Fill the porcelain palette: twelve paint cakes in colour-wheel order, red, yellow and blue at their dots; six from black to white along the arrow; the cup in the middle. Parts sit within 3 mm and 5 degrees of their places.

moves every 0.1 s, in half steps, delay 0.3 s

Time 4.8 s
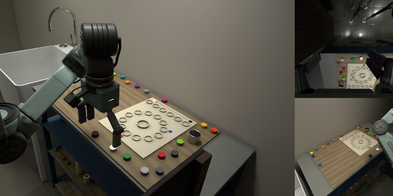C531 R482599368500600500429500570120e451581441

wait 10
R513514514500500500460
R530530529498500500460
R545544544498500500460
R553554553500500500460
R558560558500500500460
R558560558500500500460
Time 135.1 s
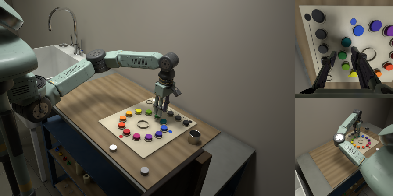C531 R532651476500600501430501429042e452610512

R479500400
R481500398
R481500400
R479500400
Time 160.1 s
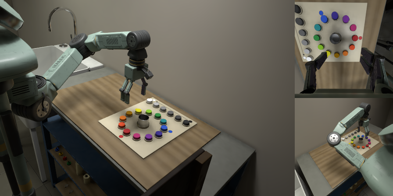C531 R500626464500600500430500429094e432594517

hold
hold
hold
hold
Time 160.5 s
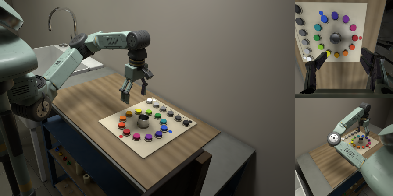C531 R500626464500600500430500429094e432594517

done
